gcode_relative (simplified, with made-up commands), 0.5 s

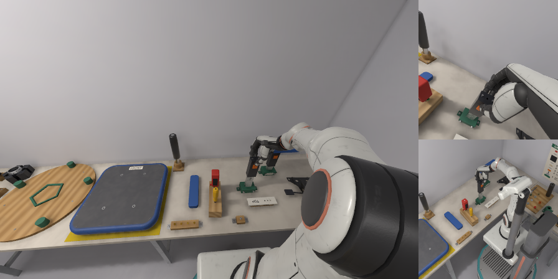R 531 -133 1020, 0 19 -98, 100 0 0, 25, tips 22 44 176, 34 90 178, 10 90 177, -14 61 80, -31 60 72. Base. Camera 27 150 1566, 79 -5 -62, -7 -100 0

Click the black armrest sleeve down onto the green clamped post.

G91 G1 X0.1 Y0.1 Z-50.7 A0.0 B0.0 C0.0 S10.8
